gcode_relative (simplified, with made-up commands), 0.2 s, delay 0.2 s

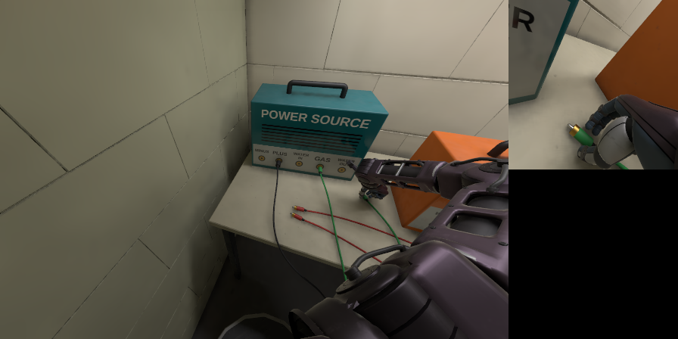R 293 -631 823, 7 -2 -100, -27 -96 0, 23, tips 13 22 105, 20 57 105, 5 57 105, -9 34 56, -18 33 50. Base. Head -28 43. Camera 124 -43 1360, 65 -34 -68, -46 -89 0

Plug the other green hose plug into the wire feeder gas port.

G91 G1 X2.2 Y7.5 Z-0.6 A0.0 B0.0 C0.0 S22.7
